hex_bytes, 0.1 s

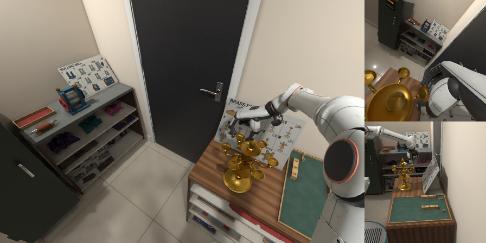R 289 572 533, 0 100 -6, -76 4 65, 48, tips 21 32 177, 34 101 178, 8 102 178, -14 61 82, -32 59 74. Base. Camera 1591, 0 67 75, 100 0 0

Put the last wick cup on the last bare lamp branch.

8017F47E8800800800A278008008007F380B8008008008008017C781880B7EF83B800800800
